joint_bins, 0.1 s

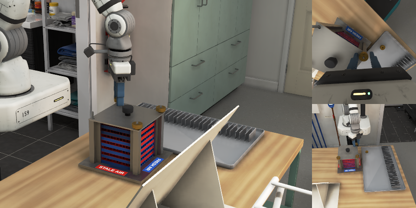R joints -9 17 129 0 35 147, 446 61 156, -1 -1 -100, -68 73 0, 35. Torso joints 599. Base. Camera 1181 -1059 643, -45 82 -35, 87 49 3

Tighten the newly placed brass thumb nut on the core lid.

128 128 128 128 127 89 99 128 128 128 128
